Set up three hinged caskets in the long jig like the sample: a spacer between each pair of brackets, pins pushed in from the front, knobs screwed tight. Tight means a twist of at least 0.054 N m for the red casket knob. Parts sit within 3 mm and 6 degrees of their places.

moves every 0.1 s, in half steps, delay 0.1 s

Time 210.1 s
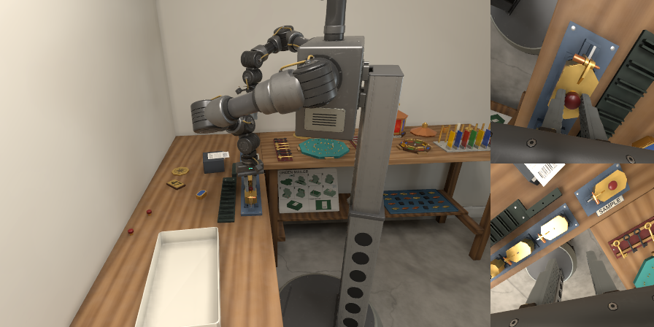C525 R506624630500600500534500594040e549531666 L499674543500600500400500490021e465577501

L502502501500628500497
L500502500500626500500
L501502498500628500500e501484511
L501502498500628500497e502494507
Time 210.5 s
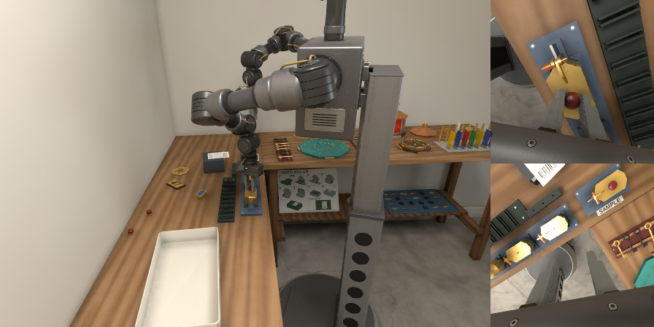C525 R506624630500600500534500594040e549531666 L499674543500600500425500566021e465571505

L501502498500628500500e501500502
L500502500500628500500e501506498
L501502498500628500500
L501502498500628500500e502504501
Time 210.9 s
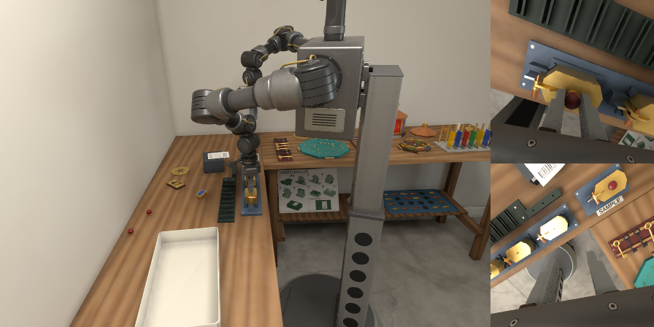C525 R506624630500600500534500594040e549531666 L499674543500600500499500600021e465570506

L501502498499628502500e501500502
L501502498500628500500e501506498
L501502498500628500500e501500502
L501502498500626500500e499506496
